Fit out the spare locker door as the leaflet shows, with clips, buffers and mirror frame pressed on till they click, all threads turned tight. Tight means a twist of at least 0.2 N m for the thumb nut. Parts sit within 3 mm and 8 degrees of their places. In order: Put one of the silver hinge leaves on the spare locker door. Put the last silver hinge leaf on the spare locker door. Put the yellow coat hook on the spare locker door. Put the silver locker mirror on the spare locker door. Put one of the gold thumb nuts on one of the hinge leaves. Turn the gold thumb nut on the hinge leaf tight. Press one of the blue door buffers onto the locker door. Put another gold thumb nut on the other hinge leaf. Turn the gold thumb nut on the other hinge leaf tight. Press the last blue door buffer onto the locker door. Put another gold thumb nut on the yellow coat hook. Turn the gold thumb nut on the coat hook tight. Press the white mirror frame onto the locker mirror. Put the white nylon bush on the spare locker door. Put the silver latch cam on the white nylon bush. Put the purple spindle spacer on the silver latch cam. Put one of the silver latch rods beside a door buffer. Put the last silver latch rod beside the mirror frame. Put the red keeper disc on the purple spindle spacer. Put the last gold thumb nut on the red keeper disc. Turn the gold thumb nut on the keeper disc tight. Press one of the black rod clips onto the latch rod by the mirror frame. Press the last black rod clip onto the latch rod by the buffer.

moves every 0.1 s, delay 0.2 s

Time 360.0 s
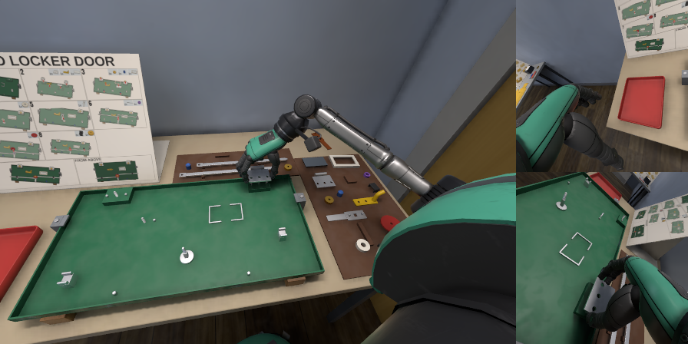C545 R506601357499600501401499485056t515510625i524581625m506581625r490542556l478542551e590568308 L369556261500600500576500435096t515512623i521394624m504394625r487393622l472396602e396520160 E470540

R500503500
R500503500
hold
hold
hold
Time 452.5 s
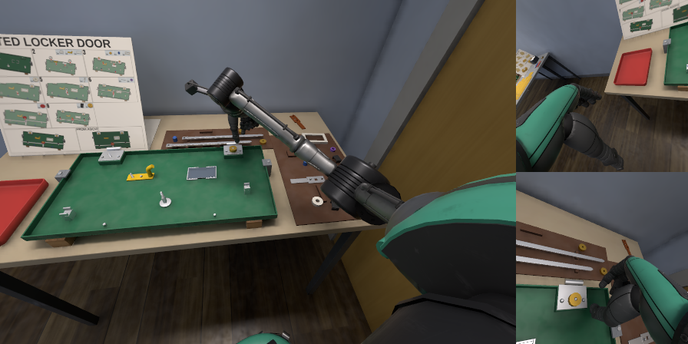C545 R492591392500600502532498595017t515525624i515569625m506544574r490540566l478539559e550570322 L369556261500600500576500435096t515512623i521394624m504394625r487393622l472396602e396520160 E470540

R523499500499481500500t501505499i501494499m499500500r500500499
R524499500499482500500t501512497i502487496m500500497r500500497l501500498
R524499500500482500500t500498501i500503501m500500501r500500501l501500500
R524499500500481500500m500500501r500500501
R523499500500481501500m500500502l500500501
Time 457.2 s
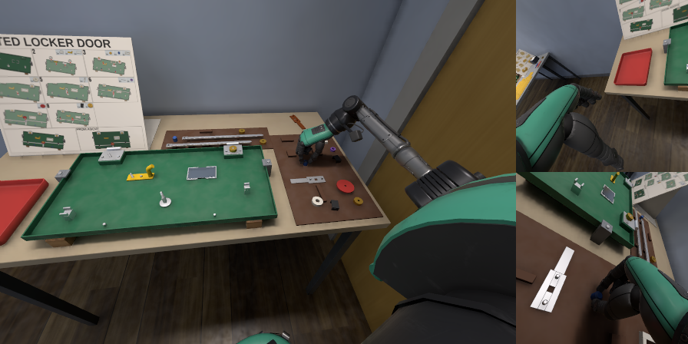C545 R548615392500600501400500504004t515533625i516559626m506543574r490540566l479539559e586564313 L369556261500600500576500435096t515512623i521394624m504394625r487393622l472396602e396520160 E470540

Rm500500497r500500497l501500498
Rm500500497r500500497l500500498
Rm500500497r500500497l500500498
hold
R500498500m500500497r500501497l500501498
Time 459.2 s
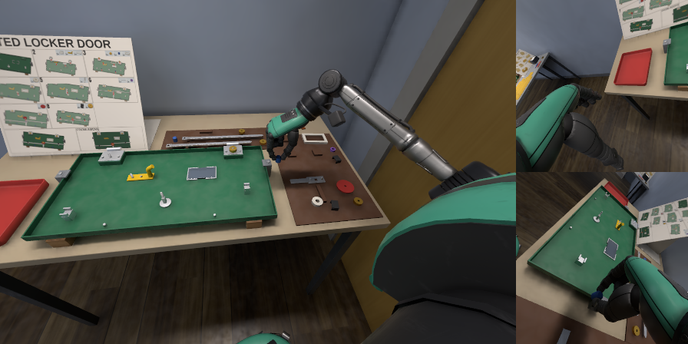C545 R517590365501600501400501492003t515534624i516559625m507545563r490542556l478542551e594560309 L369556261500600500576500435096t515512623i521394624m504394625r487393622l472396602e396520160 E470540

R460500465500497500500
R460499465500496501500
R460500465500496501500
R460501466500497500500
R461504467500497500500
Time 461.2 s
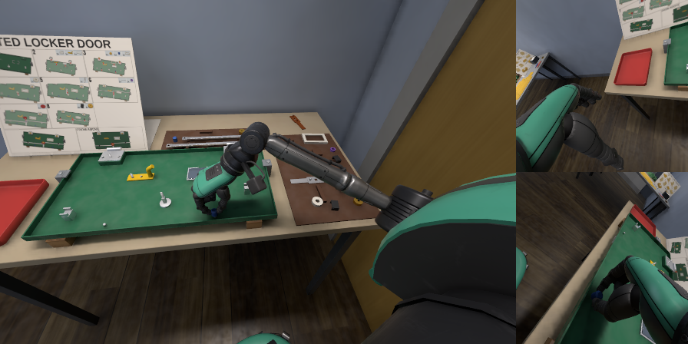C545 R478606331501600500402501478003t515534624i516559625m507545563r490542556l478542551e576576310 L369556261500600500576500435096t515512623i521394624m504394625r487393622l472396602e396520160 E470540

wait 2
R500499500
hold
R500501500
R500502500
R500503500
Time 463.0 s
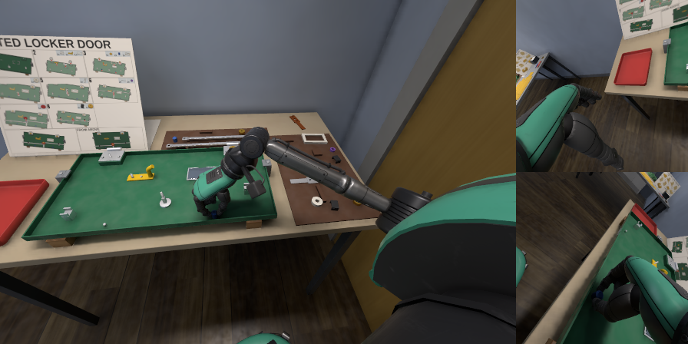C545 R477608332500600500402501479003t515534624i516559625m507545563r490542556l478542551e576577310 L369556261500600500576500435096t515512623i521394624m504394625r487393622l472396602e396520160 E470540

hold
R500500501500500500500
hold
hold
hold
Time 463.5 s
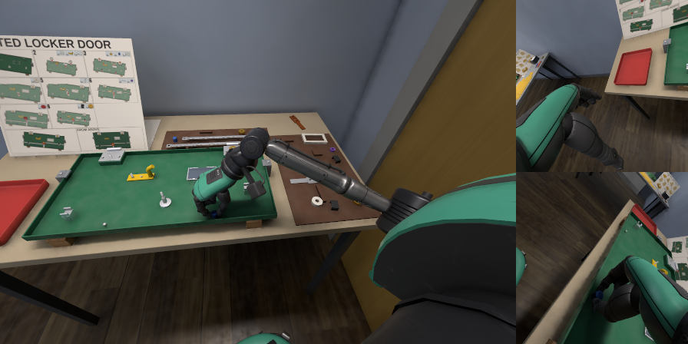C545 R477608332500600500402500479003t515534624i516558625m507545563r490542556l478542551e576577310 L369556261500600500576500435096t515512623i521394624m504394625r487393622l472396602e396520160 E470540

R500502500
hold
R500502500500500499500t502517494i502484494r499501500
R501501500t501507498i501494498r500501500
Rt500499500i501500500r500499500
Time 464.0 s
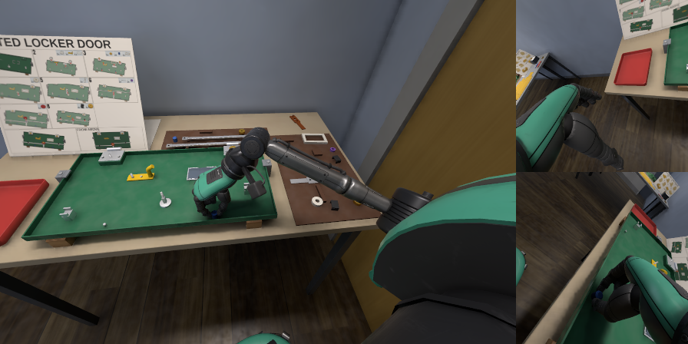C545 R477608332500600500402500479003t516534624i516558625m507545563r490542556l478542551e576577309 L369556261500600500576500435096t515512623i521394624m504394625r487393622l472396602e396520160 E470540

R500500500t500499500i500501500r500499500
R500499500t500498500i500501500
R500495500t500498500i499502500
R500489500t500495500i499505500m500500501r500500501l500500501
R500481500i499506500m500499505r500500503l500499504
R501474500m500499504r500499503l500499503
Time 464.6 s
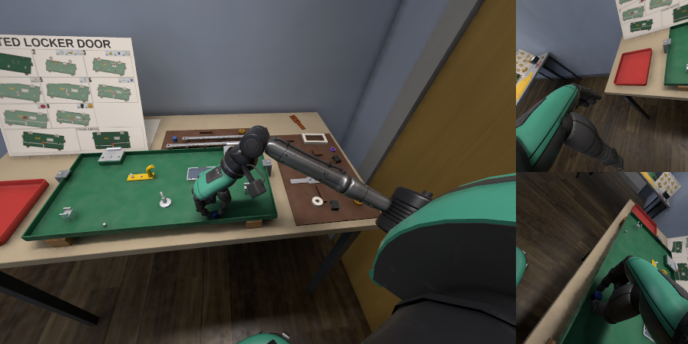C545 R478607331501600500402501479008t515530624i516562626m507545563r490542556l478542551e576577310 L369556261500600500576500435096t515512623i521394624m504394625r487393622l472396602e396520160 E470540

R500470501m500499507r500499506l501498505
R500470500m500500504r500499505l500500503
R500480500m499501504r500500504l500500503
R500492500m499500502r500500502
Rm500500502r500500502
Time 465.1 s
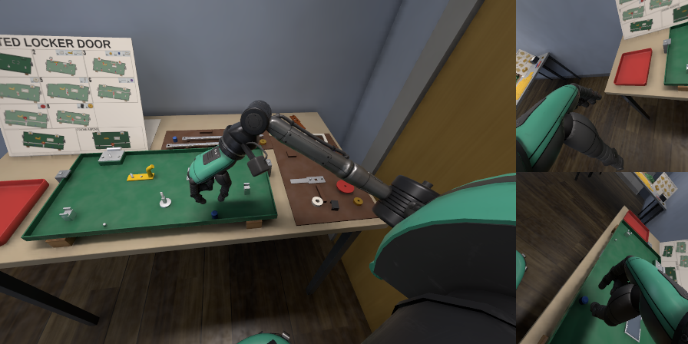C545 R478593331501600501402501479014t515527624i515568626m507544570r490540563l478540557e575573313 L369556261500600500576500435096t515512623i521394624m504394625r487393622l472396602e396520160 E470540

Rm500500502r500500502l501500501
Rm500500502
Rm500500502 B503500502
Rl500499501 B510500505
B518501509
B525501513
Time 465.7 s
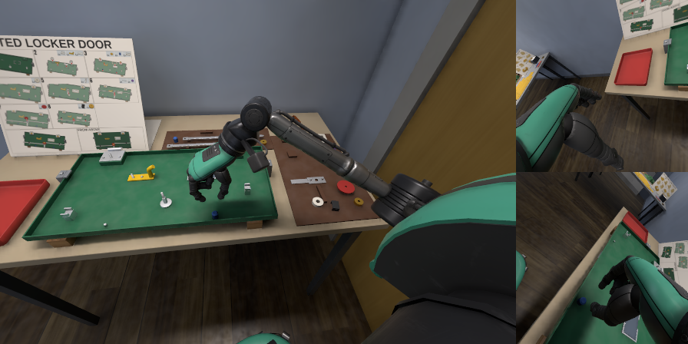C545 R478592332501600501402501479014t515526624i515568626m506543574r490540566l479540559e574573314 L369556261500600501576501435096t515512623i521394624m504394625r487393622l472396602e395520160 E470540

B531501516
B535501518
B538501520
B540502521
B540502521
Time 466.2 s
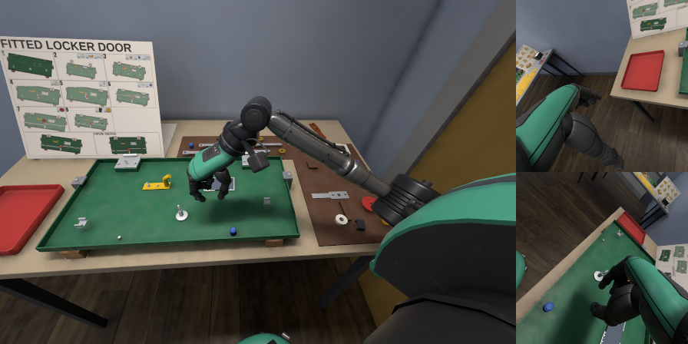C545 R478592331501600500402501479014t515526624i515568626m506544574r490540566l478539560e576573311 L369556261500600500576500435096t515512623i521394624m504394625r487393622l472396602e396520159 E470540

B538502520
B535501519
B531501516
B526501513
B519501510
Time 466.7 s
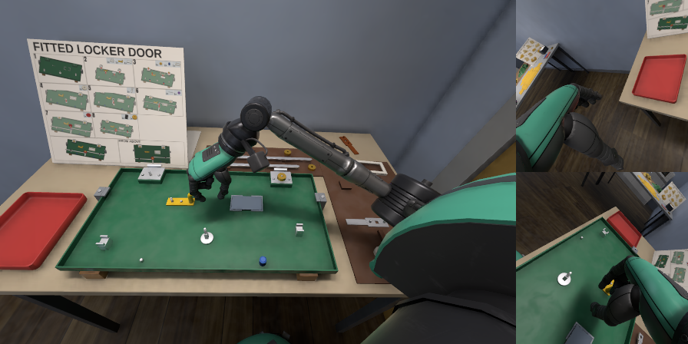C545 R478592331501600500402501479014t515526624i515568626m506544574r490540566l478539560e576573312 L369556261500600500576500435096t515512623i521394624m504394625r487393622l472396602e397520159 E470540

B511500506
hold
hold
hold
hold
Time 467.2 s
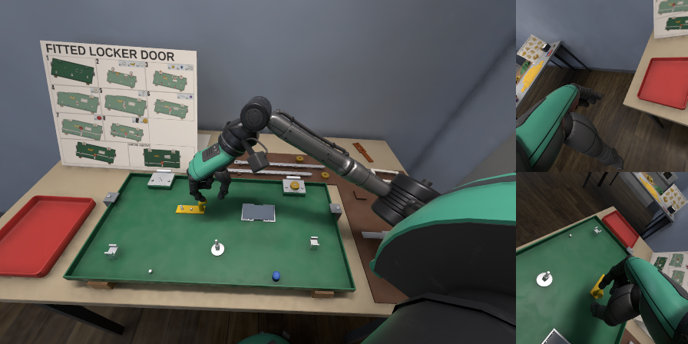C545 R478592331501600500402501478014t515526624i515568626m506544574r490540566l478539560e574573314 L369556261500600500576500435096t515512623i521394624m504394625r487393622l472396602e396520160 E470540

hold
hold
hold
hold
R510499509500502500500t500495500i500504500
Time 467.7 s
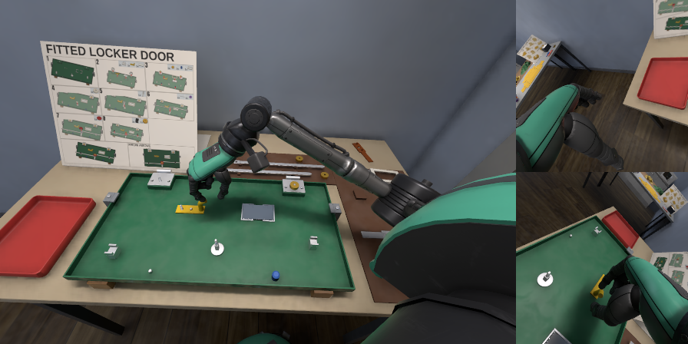C545 R478592331501600500402501479014t515526624i515568626m506544574r490540566l478539560e574573314 L369556261500600500576500435096t515512623i521394624m504394625r487393622l472396602e396520160 E470540

R520499520500503500500t500494500i500505500
R529500529500504500500
R534499534500506500500
R538498537500506500500i500501500
R538498538500506500500
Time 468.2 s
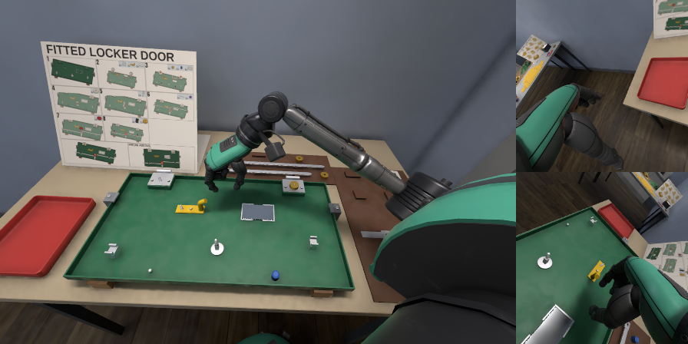C545 R487592341501600500401501484022t515521624i515572626m506544574r490540566l478539560e580570313 L369556261500600500576500435096t515512623i521394624m504394625r487393622l472396602e396520160 E470540

R538499538500506500500
R538499538500506500500
R538498538500506500500
R538499538500507500500
R539499538500507500500
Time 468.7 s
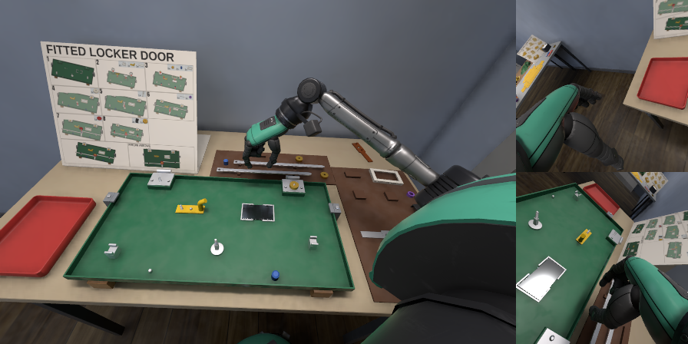C545 R508591361500600500400500495023t515521624i515573626m506544574r490540566l478539560e590564310 L369556261500600500576500435096t515512623i521394624m504394625r487393622l472396602e396520160 E470540

R538498538501506499500
R538498539501506499500
R538499538500506500500
R538502537500506500500
R536507536501506499500
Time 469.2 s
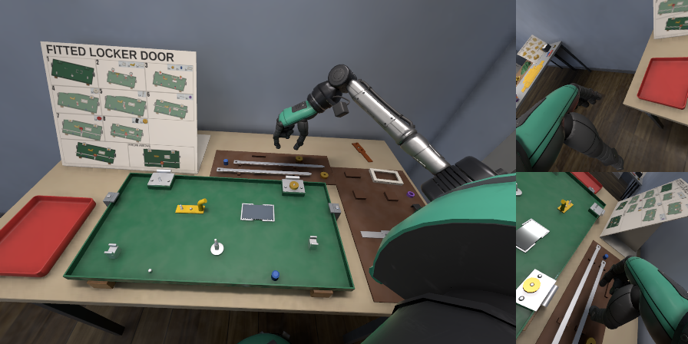C545 R529590382499600500400499507023t515521624i515573626m506544574r490540566l478539560e591560312 L369556261500600500576500435096t515512623i521394624m504394625r487393622l472396602e396520160 E470540

R527522527501506499500
R516535517501506500500
R507535508500505499500
R502527502
R500514500501501500500
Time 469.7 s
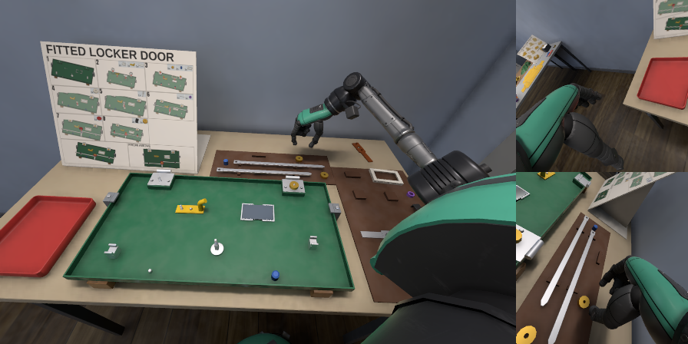C545 R543601397499600500402499518023t515521624i515573626m506544574r490540566l478539560e586560315 L369556261500600500576500435096t515512623i521394624m504394625r487393622l472396602e396520160 E470540

R499505499
hold
hold
hold
hold
R500506501
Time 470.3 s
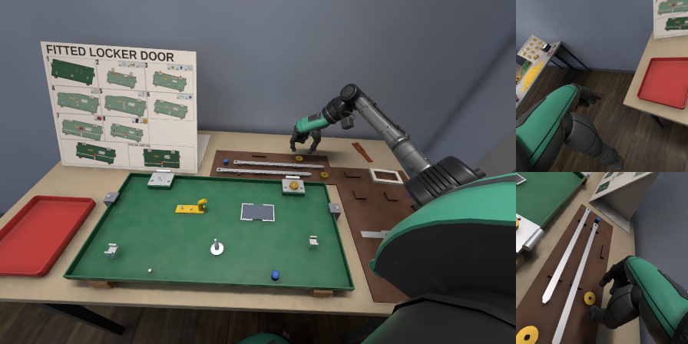C545 R543607397499600500402499520023t515521624i515573626m506544574r490540566l478539560e586562314 L369556261500600500576500435096t515512623i521394624m504394625r487393622l472396602e396520160 E470540

R499512501
R498516501
R499517500500500499500
R500515500
R500511500
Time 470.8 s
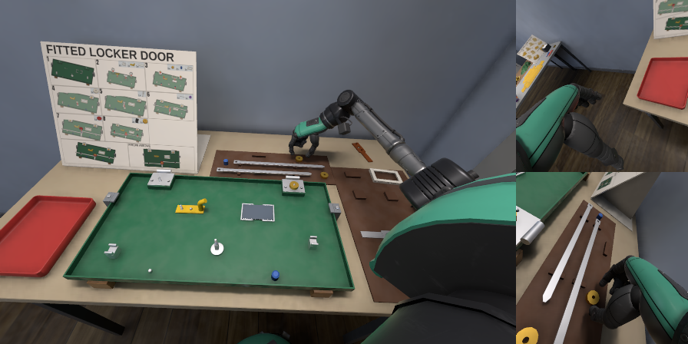C545 R543612397499600500402499520023t515521624i515573626m506544574r490540566l478539560e584564315 L369556261500600500576500435096t515512623i521394624m504394625r487393622l472396602e396520160 E470540

R500506500
hold
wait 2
Rt500505500i500494499
hold
Ri500495500
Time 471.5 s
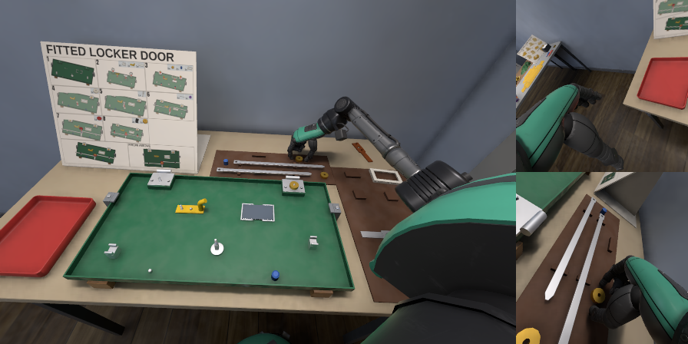C545 R543616397500600500402500520023t515521624i515573626m506544574r490540566l478539560e583565314 L369556261500600500576500435096t515512623i521394624m504394625r487393622l472396602e396520160 E470540

Rt500503500i500497500
Rt500503500i500496500
Rt500503500i500496500
Rt500504500i500496500
Rt500501500i500501500
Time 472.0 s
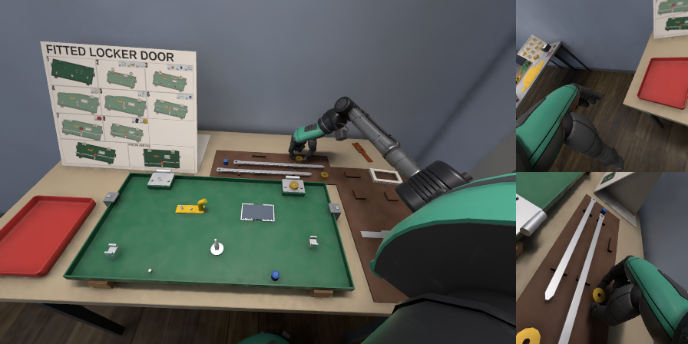C545 R543616397500600500402500520013t515527624i515566625m506544574r490540566l478539560e583565314 L369556261500600500576500435096t515512623i521394624m504394625r487393622l472396602e396520160 E470540

R500501500t500503499i500496499m500500499r500500499
Rt500507498i501492498m500500497r500500497l501500498
R500501500t501510497i502488497
R500502500i502490497m500500497r500500497l501500497
Rt501511498i502489497m500500497r500500497
Ri501490497m500500497r500500497l501500497
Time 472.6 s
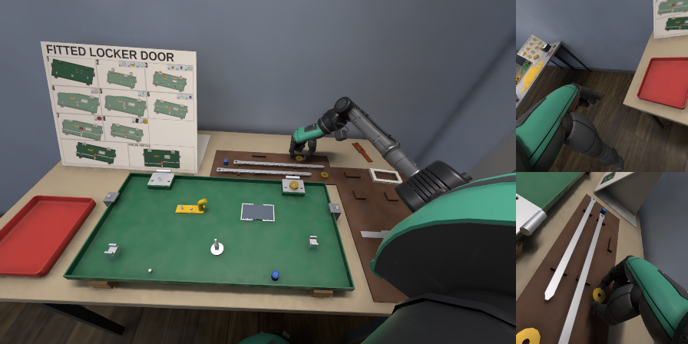C545 R543616397500600500402500520010t515529624i516563625m506544572r490540564l479539558e583565315 L369556261500600500576500435096t515512623i521394624m504394625r487393622l472396602e396520160 E470540

Rm500500497r500500497
Rt501511497m500500497r500500497l500500498
Rm500500497l500500498
Rm500500497r500501498l500501498
hold
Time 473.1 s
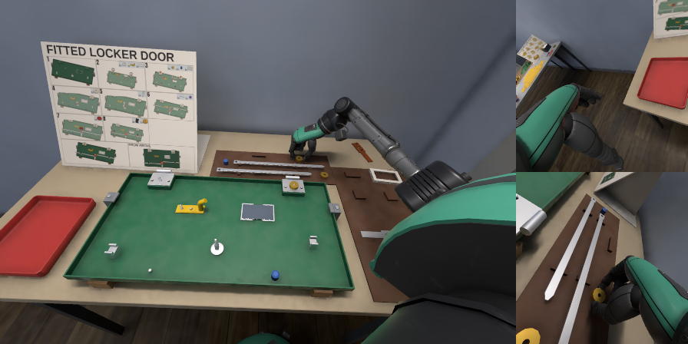C545 R542616397500600500402500520009t515529624i515563625m507544567r491540559l479539554e583565315 L369556261500600500576500435096t515512623i521394624m504394625r487393622l472396602e396520160 E470540

R500496500m500501498r499501498l500501499
R500488500
R500476500500501500500
R500463500500503500500m500500499r500502499l500501499
R497455498500505500500
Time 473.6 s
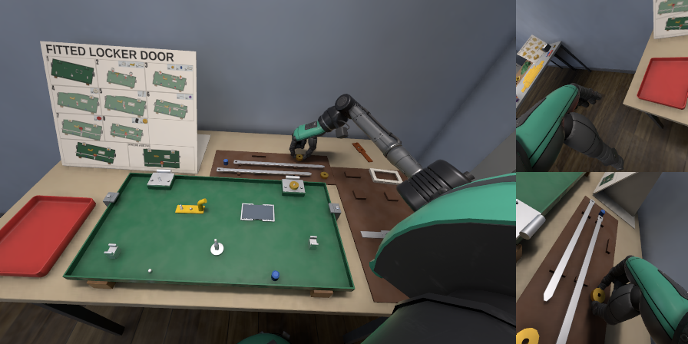C545 R542613397500600500402500520010t515529624i515563625m507545563r490541557l479541552e583565314 L369556261500600500576500435096t515512623i521394624m504394625r487393622l472396602e396520160 E470540

R492453496500506500500
R480461493500506500500
R465475487499506501500
R456488483499507500500
R452496482500507500500
